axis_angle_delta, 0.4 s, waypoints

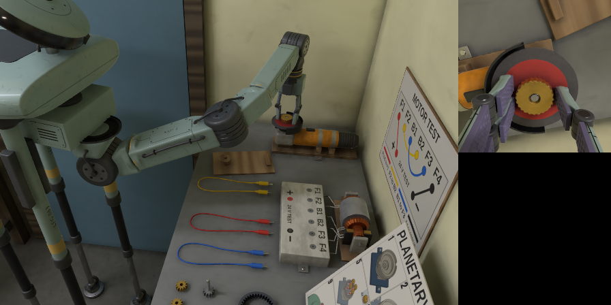R 651 431 981, 0 0 -100, -100 4 0, 45. Base. Camera 814 -666 1633, -26 76 -60, 95 32 1

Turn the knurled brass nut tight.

position: 0.0 0.0 -0.1; rotation: 0.00 0.00 1.00 56.8
base: 0.0 0.0 0.0
